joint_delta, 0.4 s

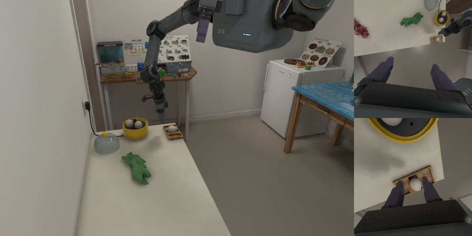R joints 23 70 -76 107 -53 -31 -30, 202 -388 112, -14 -4 -99, -57 -82 12, 46. L joints 129 33 -89 129 -70 36 -25, 319 41 643, 1 -23 -97, -68 -71 16, 94. Torso joints 766. Base. Camera 927 675 760, -55 -70 -45, -78 62 -1

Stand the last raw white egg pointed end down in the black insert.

R515453490386426694352500 B500500500
